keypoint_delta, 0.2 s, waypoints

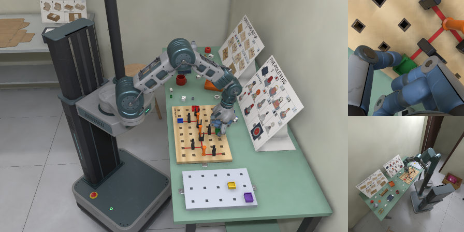R 222 1005 1032, -12 99 0, -5 0 100, 26, tips 0 -22 157, -15 0 129, 0 23 158, 23 0 97. Base. Camera 1042, 0 66 75, 100 -1 0

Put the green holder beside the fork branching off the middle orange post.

R500501500500500493500500507t500489500i498500498m500507500r501500502 B500500500
